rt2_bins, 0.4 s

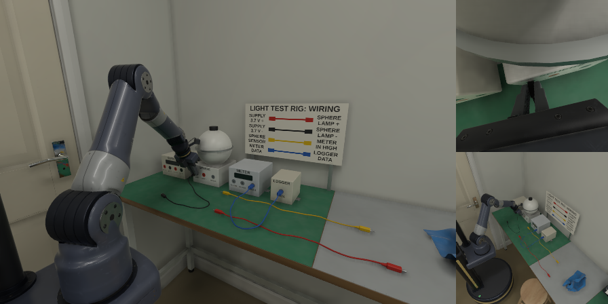R 624 184 62, 49 1 -87, 0 -100 -1, 12. Base. Camera -133 -486 412, 82 51 -24, 53 -85 -2

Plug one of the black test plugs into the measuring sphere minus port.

0 128 128 128 128 128 128 198 128 128 128
